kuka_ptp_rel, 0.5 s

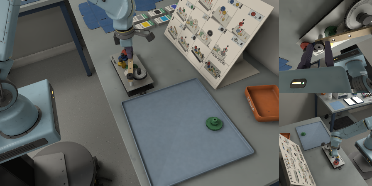R joints -29 33 -42 104 10 62 164, 549 -7 85, 0 0 -100, -42 -91 0, 34. Torso joints 405. Base. Camera 396 -674 589, 16 67 -73, 92 -36 -12

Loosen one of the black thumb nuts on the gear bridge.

PTP_REL {A1 -1.77, A2 1.09, A3 -2.39, A4 -0.32, A5 1.67, A6 0.90, A7 -1.55}
GRIP(16.0)
